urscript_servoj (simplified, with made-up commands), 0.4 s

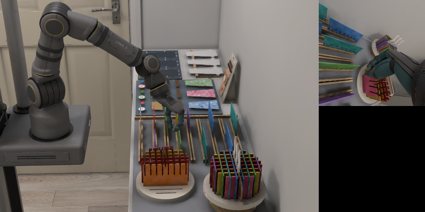R joints 52 12 51 120 -56 36 76, 473 -83 950, -6 -1 -100, 78 -62 -4, 6, tips 12 30 105, 18 49 105, 3 49 105. Torso joints 531. Base. Camera 390 -1490 1811, 2 87 -49, 100 -3 0
servoj([0.9157, 0.2035, 0.8929, 2.1019, -0.9858, 0.6309, 1.3238])
rq_move(237)
set_thumb([0.012, 0.030, 0.105])
set_index([0.018, 0.049, 0.105])
set_middle([0.003, 0.049, 0.105])
set_torso([0.531])
set_base([0.000, 0.000, 0.0000])

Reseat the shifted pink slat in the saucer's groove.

servoj([0.8391, 0.2519, 0.8392, 2.0580, -1.0509, 0.8656, 1.6863])
rq_move(235)
set_index([0.018, 0.049, 0.106])
set_middle([0.004, 0.049, 0.106])
set_base([0.000, 0.000, 0.0006])
